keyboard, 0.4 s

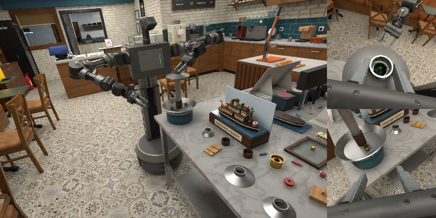R -173 498 1108, 82 57 -6, -7 0 -100, 66. L 72 302 1177, -76 58 -29, -37 -1 93, 49. Base. Camera 680, -4 44 89, 100 9 0

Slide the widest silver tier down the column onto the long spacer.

L> a2 f27 w1 x5
